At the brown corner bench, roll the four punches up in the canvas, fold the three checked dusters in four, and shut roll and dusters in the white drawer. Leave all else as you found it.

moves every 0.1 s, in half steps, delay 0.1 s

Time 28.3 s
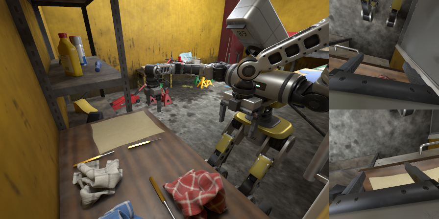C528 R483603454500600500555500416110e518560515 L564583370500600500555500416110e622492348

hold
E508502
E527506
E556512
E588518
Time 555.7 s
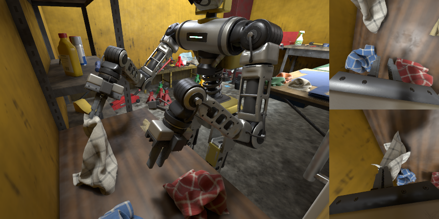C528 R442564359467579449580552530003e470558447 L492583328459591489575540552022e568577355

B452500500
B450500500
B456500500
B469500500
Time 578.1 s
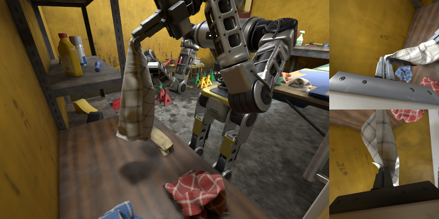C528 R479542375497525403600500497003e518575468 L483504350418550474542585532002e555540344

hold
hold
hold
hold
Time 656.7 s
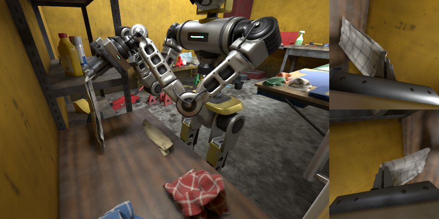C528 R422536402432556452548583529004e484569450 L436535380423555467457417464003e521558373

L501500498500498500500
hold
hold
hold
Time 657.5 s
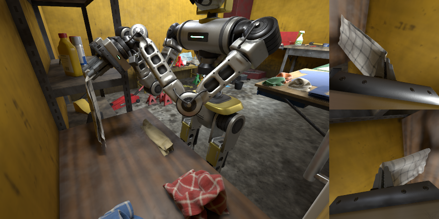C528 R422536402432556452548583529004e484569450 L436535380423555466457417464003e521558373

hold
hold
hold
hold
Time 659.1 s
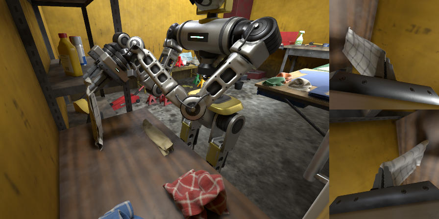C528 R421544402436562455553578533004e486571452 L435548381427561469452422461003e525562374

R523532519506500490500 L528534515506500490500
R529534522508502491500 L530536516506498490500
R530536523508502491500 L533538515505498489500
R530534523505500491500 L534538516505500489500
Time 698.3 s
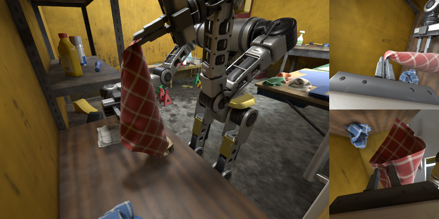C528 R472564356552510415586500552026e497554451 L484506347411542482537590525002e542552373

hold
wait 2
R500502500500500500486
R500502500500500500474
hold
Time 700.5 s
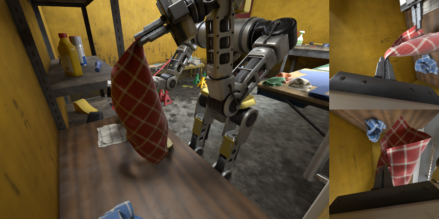C528 R467554366527518405593522530002e504567463 L484506350412544482548583472002e548552363

R492480521500514516500 L502502504470512491500
R491480523500516516500 L502500504469514493500
R493480524499514513500 L502502504472514492500
R494482522501514514500e513512513 L503502502472514492500
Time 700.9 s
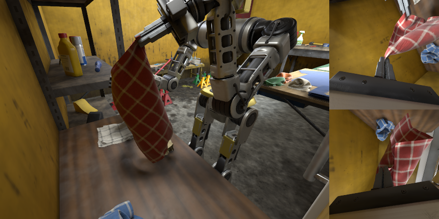C528 R466550370515520403592532521002e505570467 L484507351413545481548573452002e550552360

R492482521501514517500 L502502504472514492500
R492482521503512518500 L503504502472514492500
R493482524506512520500 L503506502472516492500
R494482525506512520500 L502508501472516492500
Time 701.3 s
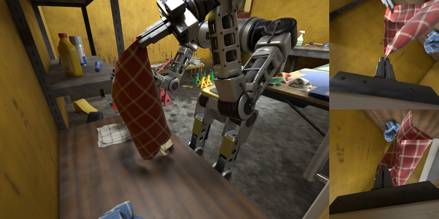C528 R464546376501524403588545512002e507572471 L485508351413546480545556431002e553551354

R495484523506514520500 L503508502472516492500
R494484522506514520500 L503510502472516492500
R494484522507512519500 L503512502472516492500
R494484525507512519500 L503512502472516492500
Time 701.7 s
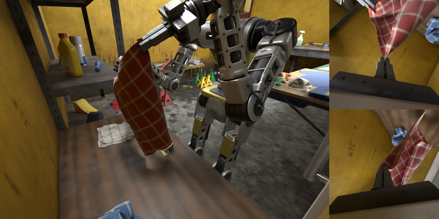C528 R462542381487528405582558506002e507573474 L486510352414547481539536415002e558551350

R494484525508512521500 L505512503472514492500
R497484524508512521500 L505514503472514492500
R497486524507512519500 L503514502474516493500
R496488518505510515500 L502512501478512494500
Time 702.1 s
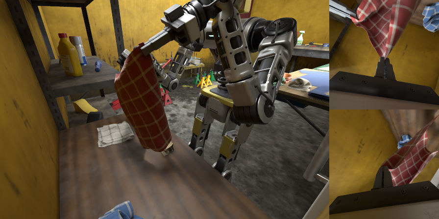C528 R462539386474531408572569502002e506573477 L486513352414548481530516406002e562550346

R497490512503508511500 L501508503484508495500
R499496506 L502504501492504498500
R501498503501500503500 L502502501498502499500
R500500500 L500500500
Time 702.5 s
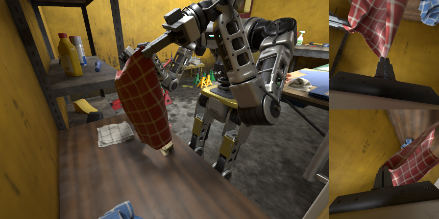C528 R461537388469530410569573501002e507573478 L487514353415548480527508404002e564550345

Re506500494
hold
hold
hold
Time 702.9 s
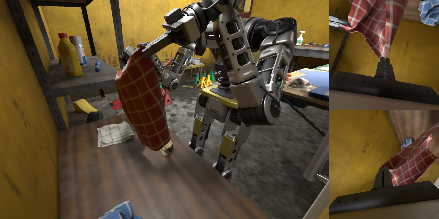C528 R461537388469530410568573501002e507573477 L487514353415548481527508404002e564550345

hold
hold
hold
hold
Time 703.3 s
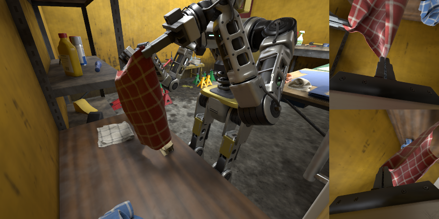C528 R461537388469530410568573501002e507573477 L487514353415548481527508404002e564550345

Le485512521
Le469524542
Le467524550
Le468520553
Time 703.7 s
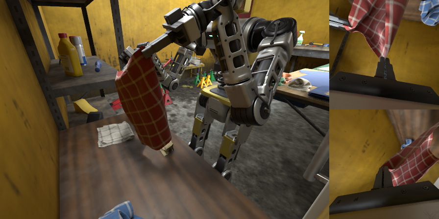C528 R461537388469530410568573501002e507573477 L487514353415548481526508404002e559554352

Le469516551
hold
hold
hold
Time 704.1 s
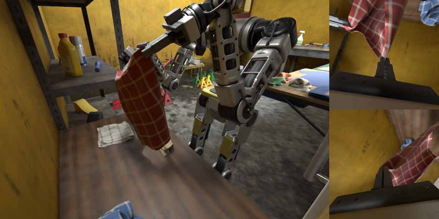C528 R461537388469530410568573501002e507573477 L487514353415548481526508404002e555556359

hold
L500500500
hold
hold
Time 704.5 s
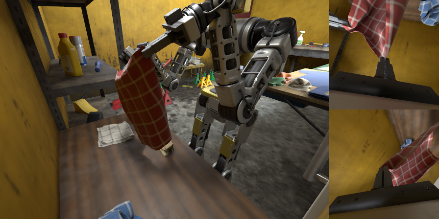C528 R461537388469530410568573501002e507573477 L487514353415548481527508404002e555556359

hold
hold
hold
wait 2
R503498502504504505500 L505504496498502499500
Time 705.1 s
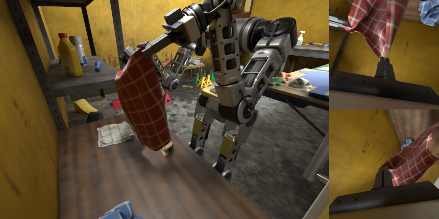C528 R461537388469530410568573501002e507573477 L487514353415548481526508404002e555556359

R507496504508508510500 L510508492496504500500
R511494505513510513500 L518516485496506500500
R515494507517514518500 L523522481494508499500
R515494507518516520500 L526526481494508499500e533524499
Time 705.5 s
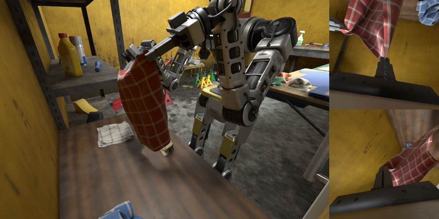C528 R463536389459535416561579503002e507573476 L490517350414548483522504403002e560559357

R516494505519514519500 L526528481494508499500
R516498505519514519500 L526532481494508499500
R516500505519514519500 L527534479494508499500
R514500504521512515500 L530536478494510499500
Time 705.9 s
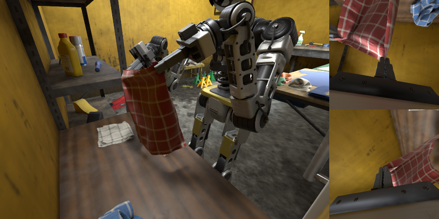C528 R466536390447539425551586508002e506572474 L495523346414548485517500401002e566563357

R514502504526510511500 L530540478492512498500
R515506502527510510500 L530544478493512496500
R515508502524510510500 L531544477493510496500
R512506500521508508500 L526538481494508499500
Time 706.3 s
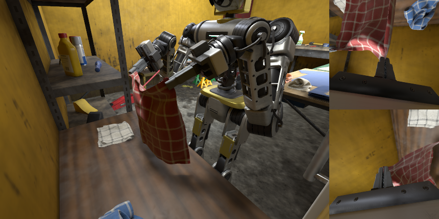C528 R470537391436547439544587522002e503569468 L503533340414550490508494400002e581570358

R507504500516506505500 L517528487496506500500
R504502500508504502500 L509516494
hold
hold
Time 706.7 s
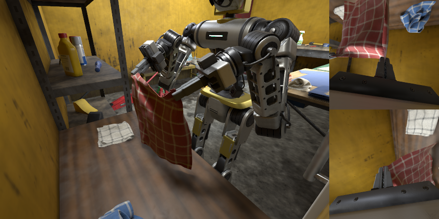C528 R471537391433550445542587527002e503567465 L505537339414550492505492400002e586572359

hold
hold
hold
L500500500500502500500
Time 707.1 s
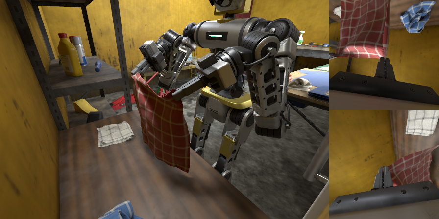C528 R471537391433550445542587527002e503567465 L505537339414550492505492400002e586572359

hold
hold
hold
hold
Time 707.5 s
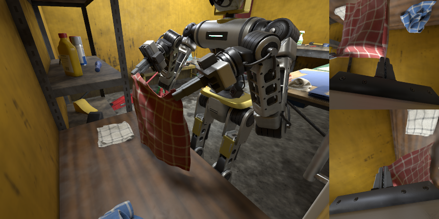C528 R471537391433550445542587527002e503567465 L505537339414550492504492400002e586572359

hold
hold
hold
hold
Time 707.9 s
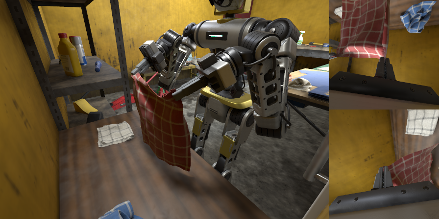C528 R471537391433550445542587527002e503567465 L505537339414550492504492400002e586572359

hold
hold
hold
hold
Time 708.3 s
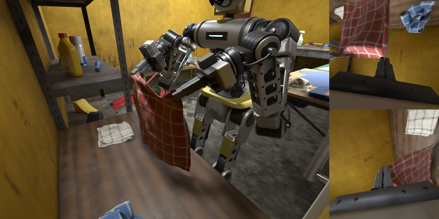C528 R471537391433550445542587527002e503567465 L505537339414550492504492400002e586572359

hold
hold
hold
hold
hold
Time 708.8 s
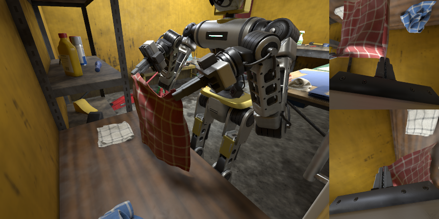C528 R471537391433550445542587527002e503567465 L505537339414550492504492400002e586572359

hold
hold
R504506505503498499500 L505506503498500496500
R508514510504498498500 L509512508494502494500
R509520512502500497500 L512520512491504492500
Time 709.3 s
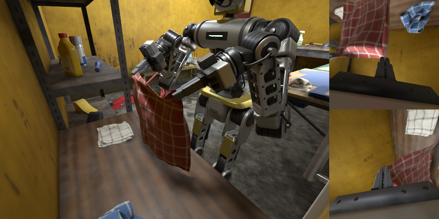C528 R471538392434550445542586528002e503567465 L506538339414551492504492400002e587572359

R509526512503500495500 L510526511487504490500e515506507
R504530509506498494500 L506530506486504489500
R498532503506498494500 L499530502487506487500
R491534495505500491500 L491532495487506487500
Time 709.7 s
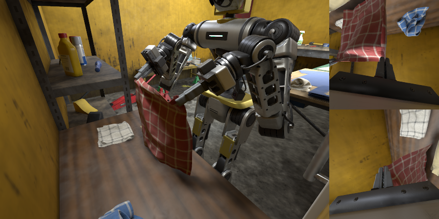C528 R473544394436555446545584531002e505570470 L508544341418557490500482402002e591572359

R483536490505500491500 L484534488487508487500
R476536485505500491500 L477538484487508487500
R471536482505500491500e503500495 L474538482486508489500
R469534481505500491500 L470536479486508489500
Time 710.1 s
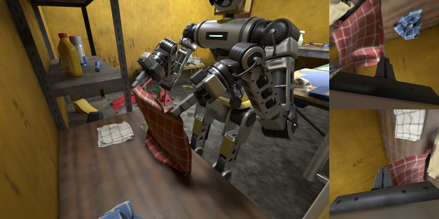C528 R470551392439560448550580534002e505570470 L504551339423563489493473404002e592571357

R469536481505500491500 L470536479486508489500
R471536482505500491500 L472534481486508489500
R474534482504500493500 L474534482486510489500
R473534483506500494500 L474534482486510489500
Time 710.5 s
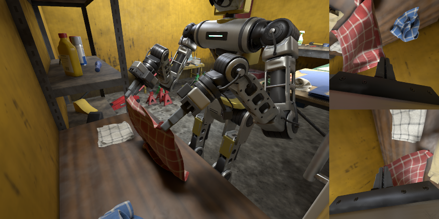C528 R462560387444567451556574537002e504569468 L497559334428568486483463409002e589569354

R474536484506500494500 L475536483487512490500
R474536484503500495500 L475536483487512490500
R473534483503500495500 L475536483487512490500
R473534483503500495500 L474534482486512489500
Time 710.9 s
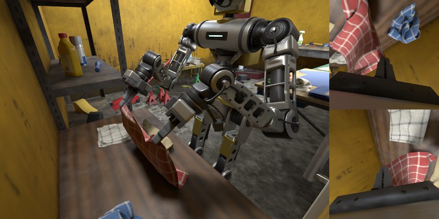C528 R457567384447570453559571539002e503569467 L492567331432572486473457414002e588567352

R473534483503502495500 L474534482486512489500
R472532485504502493500 L474530482487512490500
R472528485504500493500 L475528480487512490500
R473524483503500495500 L474524482487514490500
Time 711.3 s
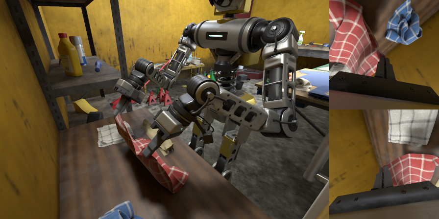C528 R451574380450574455562567541002e502567465 L486574327437576485461452421002e584565350

R473520483505500496500 L474520482487514490500
R473516483505500496500 L474516482488512493500
R472512485502500497500 L475514483490512494500
R477508488502500497500 L481510486493512493500
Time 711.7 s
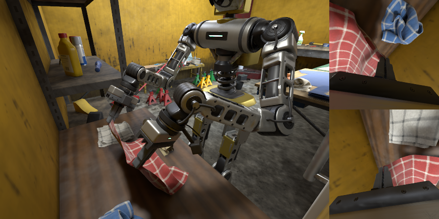C528 R445579376453577457564563543002e499563461 L480579323440579484450448431002e578561348

R484504492 L486504489494508494500
R490502496 L493500493
R497500501
hold
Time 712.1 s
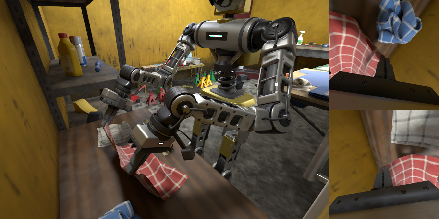C528 R442581374455578457565562544002e498560458 L477580321442580484444447436002e574559347

hold
hold
hold
hold
Le498506508
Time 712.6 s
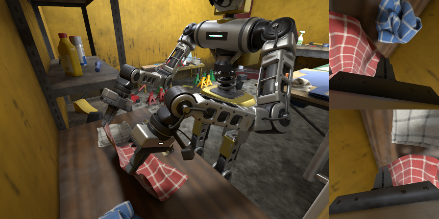C528 R442580374454578457565562544002e498560458 L477580321442580484444447436002e574559347

L500500500e488516523
Le481522535
Le477522542
Le476520544
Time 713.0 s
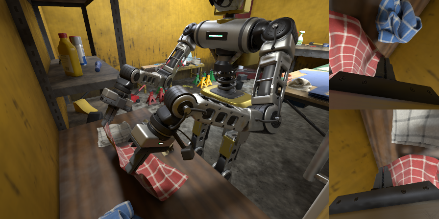C528 R442580374454578458565562544002e498560458 L476580321442580485444447436002e572562351

L501500498e475516541
Le485510524
hold
hold
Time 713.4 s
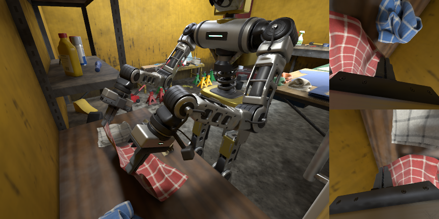C528 R442580374454578458565562544002e498560458 L477580321442580484444447436002e567565359

hold
R501486503499502502500 L503486502498500503500
R504472505498502503500 L507472504499500506500
R509458508496500507500 L510456506498500511500
R513448510495500509500 L514446508497502512500
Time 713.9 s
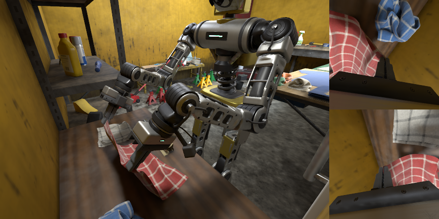C528 R442577374453577457565563543002e497561459 L477578321440579484445446436002e568566359

R516444512494502510500 L517442510497502512500
R516444512494502510500 L517444510499500513500
R516446512494500510500 L517446510498500515500e511506505
R516448512494500510500e505504503 L519446511498502515500e510506506
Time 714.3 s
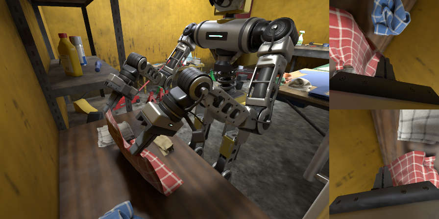C528 R446564377447571453560570539002e497562461 L481564324432571483451439438002e571567359

R518450513494502510500 L520448513499502513500
R520452513494502510500 L522450514497500512500
R522452514495500511500 L522450514499500513500
R523452516495500509500 L523450516500502512500
